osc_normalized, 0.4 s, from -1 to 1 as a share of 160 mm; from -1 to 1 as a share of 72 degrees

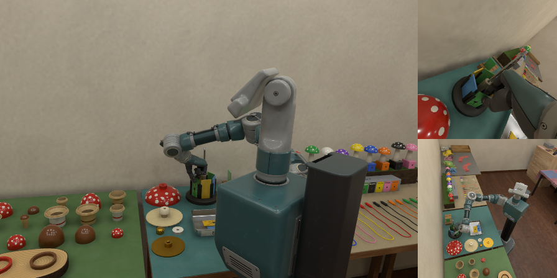R 587 -274 102, 0 -15 -99, -10 -98 15, 0, tips 15 38 125, 16 53 125, 7 44 68, -10 41 61, -21 40 56. Base. Camera -314 581 653, 67 -68 -29, -70 -71 5

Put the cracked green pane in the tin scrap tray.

[0.002, 0.001, 0.196, 0.000, 0.000, 0.000, 1.00, 0.000, 0.000, 0.000, 0.000, 0.000, 0.000, 0.000, 0.000, 0.000, 0.000, 0.000, 0.000, 0.000, 0.000, 0.000, 0.000, 0.000, 0.000]
